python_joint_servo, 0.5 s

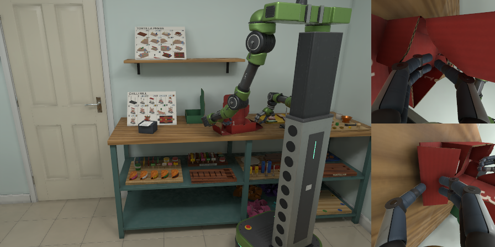R joints 12 -1 91 6 -81 -97, 490 -196 930, 19 69 -70, -5 72 69, 25, tips 0 -23 147, 12 20 147, -12 18 147. L joints 10 15 47 99 -98 60, 527 63 962, 14 -87 -47, 1 -48 88, 4, tips 0 11 146, 12 -10 146, -12 -10 147. Torso joints 806. Base. Camera -1032 1237 1542, 85 -43 -30, -45 -89 -1
right.servo_j([0.206, -0.019, 1.590, 0.098, -1.408, -1.700])
right.gripper.move(0.025)
right.move_thumb(0.000, -0.023, 0.147)
right.move_index(0.012, 0.020, 0.147)
right.move_middle(-0.012, 0.018, 0.147)
left.servo_j([0.168, 0.268, 0.820, 1.730, -1.711, 1.041])
left.gripper.move(0.004)
left.move_thumb(0.000, 0.011, 0.146)
left.move_index(0.012, -0.010, 0.146)
left.move_middle(-0.012, -0.010, 0.147)
torso.move(0.806)
base.move(0.000, 0.000, 0.000)

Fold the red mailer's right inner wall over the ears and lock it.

right.servo_j([0.086, -0.027, 1.729, 0.086, -1.531, -1.566])
right.gripper.move(0.018)
right.move_thumb(0.000, -0.015, 0.145)
right.move_index(0.012, 0.019, 0.147)
left.servo_j([0.161, 0.304, 0.704, 1.754, -1.743, 0.980])
left.gripper.move(0.014)
left.move_thumb(0.000, 0.011, 0.145)
left.move_index(0.012, -0.014, 0.148)
left.move_middle(-0.012, -0.025, 0.149)
torso.move(0.805)
